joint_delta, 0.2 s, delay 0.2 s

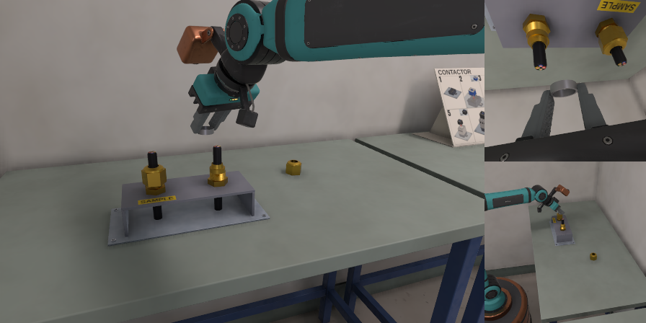R joints -33 -17 111 1 42 0, 540 320 198, 56 38 -73, -55 83 1, 32. Camera -74 308 350, 93 -9 -35, -10 -100 1

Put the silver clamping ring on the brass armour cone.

R526498523504477484469
